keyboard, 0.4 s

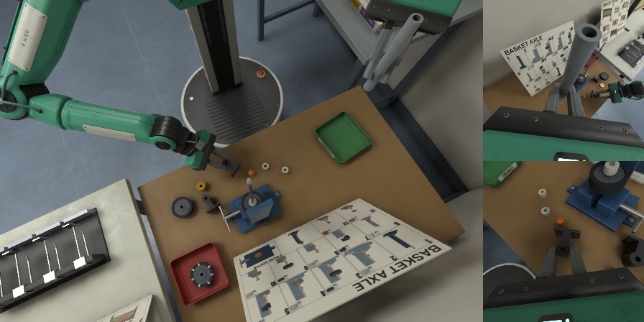R -102 768 231, 66 72 -21, -28 -1 -96, 22. L 198 375 261, -30 64 -71, -92 0 39, 15. Base. Camera 812, -6 95 30, 100 7 0

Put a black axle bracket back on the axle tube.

R> d3 r92 s3 e5 x10 L> x7
